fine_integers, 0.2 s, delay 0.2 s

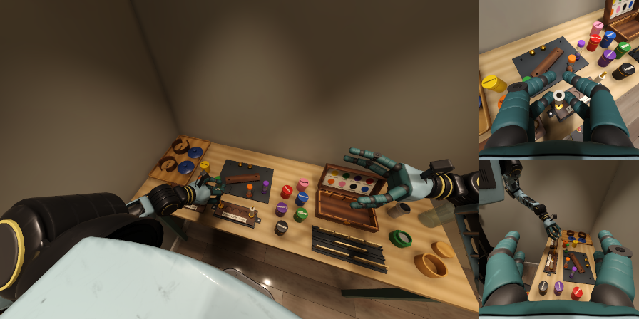R 446 -113 410, -26 96 -12, 95 28 15, 112, tips 19 -66 131, 19 66 131, -19 66 131, -19 -66 131. L 360 255 187, 74 -27 -62, -34 -94 0, 8, tips 19 12 131, 19 -12 131, -19 -14 131, -19 14 132. Base. Camera 120 36 748, 56 30 -78, 47 -88 0
44616,-11281,41002,-9932,-15182,-10682,11170,1857,-6583,13116,1857,6568,13122,-1857,6568,13122,-1857,-6567,13122,35971,25494,18732,26597,-4693,12857,783,1857,1228,13067,1857,-1175,13108,-1857,-1373,13150,-1857,1386,13171,0,0,0

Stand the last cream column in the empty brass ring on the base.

44611,-11265,41006,-9925,-15187,-10692,11170,1857,-6583,13116,1857,6567,13123,-1857,6567,13122,-1857,-6567,13122,35958,25527,16023,26597,-4695,12854,793,1857,1248,13074,1857,-1166,13103,-1857,228,12449,-1857,-316,12470,0,0,0
